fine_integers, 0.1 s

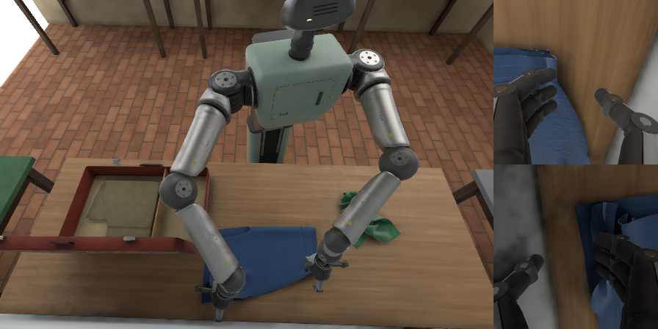R 620 -406 50, 12 -26 -96, -95 25 -18, 64, tips 0 -50 143, 23 32 146, 0 32 147, -23 35 148. L 625 -33 66, 21 -5 -98, 95 -24 22, 47, tips 0 33 145, 23 -32 146, 0 -32 147, -23 -31 146. Base. Camera 679 -318 1100, -50 12 -86, 23 97 1
62036,-40585,4977,18373,-24309,4341,6428,0,-5007,14277,2303,3186,14638,0,3191,14654,-2303,3451,14766,62531,-3326,6635,23409,18182,1993,4744,0,3337,14488,2303,-3209,14637,0,-3177,14654,-2303,-3126,14621,0,0,0

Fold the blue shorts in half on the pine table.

60368,-39984,6641,18271,-23986,3817,6041,0,-4217,14385,2303,3197,14631,0,3272,14625,-2303,3220,14675,61050,-3056,8678,23594,18328,1731,4781,0,3347,14445,2303,-3193,14634,0,-3159,14710,-2303,-3156,14627,2,7,-9
